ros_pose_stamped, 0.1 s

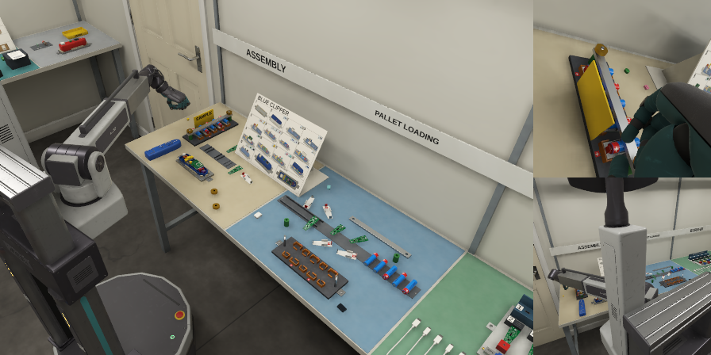R 738 246 947, 1 1 -100, 56 -83 0, 2, tips 17 33 104, 19 63 105, 7 36 86, -9 31 78, -18 32 70. Base. Camera -482 -1186 2065, 61 46 -65, 59 -81 -1
pose: {position: {x: 0.7383, y: 0.2458, z: 0.9467}, orientation: {x: -0.956, y: -0.292, z: -0.005, w: 0.003}}
gripper: {position: 0.0020}
thumb: {thumb_x: 0.0170, thumb_y: 0.0327, thumb_z: 0.1039}
index: {index_x: 0.0185, index_y: 0.0631, index_z: 0.1047}
middle: {middle_x: 0.0066, middle_y: 0.0363, middle_z: 0.0864}
ring: {ring_x: -0.0086, ring_y: 0.0313, ring_z: 0.0785}
little: {little_x: -0.0180, little_y: 0.0319, little_z: 0.0702}
base: {forward: 0.0000, left: 0.0000, turn_left: 0.000}

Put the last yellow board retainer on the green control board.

pose: {position: {x: 0.7549, y: 0.2601, z: 0.9287}, orientation: {x: -0.945, y: -0.325, z: -0.029, w: 0.012}}
gripper: {position: 0.0053}
thumb: {thumb_x: 0.0170, thumb_y: 0.0307, thumb_z: 0.1040}
index: {index_x: 0.0177, index_y: 0.0658, index_z: 0.1046}
middle: {middle_x: 0.0066, middle_y: 0.0357, middle_z: 0.0869}
ring: {ring_x: -0.0086, ring_y: 0.0312, ring_z: 0.0779}
little: {little_x: -0.0176, little_y: 0.0322, little_z: 0.0713}
base: {forward: -0.0001, left: -0.0001, turn_left: 0.000}
